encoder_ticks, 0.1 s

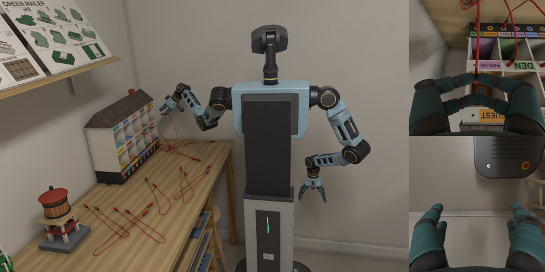R joints -6 33 -45 91 20 -64 -48, 265 -199 658, 0 0 -100, 0 100 0, 112, tips 19 -66 131, 19 66 131, -19 66 131, -19 -66 131. L joints 40 23 35 77 -39 -86 -52, 443 709 1084, 0 72 -69, -100 0 0, 2, tips 19 8 109, 19 -10 109, -19 -5 107, -19 5 108. Torso joints 791. Base. Camera -1376 -122 1681, 89 28 -36, 27 -96 -8
1976,2420,1539,3083,2273,1322,1503,112,19,-66,131,19,66,131,-19,66,131,-19,-66,131,2500,2310,2448,2925,1606,1072,1453,2,19,8,109,19,-10,109,-19,-5,107,-19,5,108,791,0,0,2048

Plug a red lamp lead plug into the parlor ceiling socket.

1976,2420,1539,3083,2273,1322,1503,112,19,-66,131,19,66,131,-19,66,131,-19,-66,131,2499,2310,2448,2926,1606,1072,1452,0,19,1,104,19,1,100,-19,2,102,-19,-3,101,791,0,0,2048
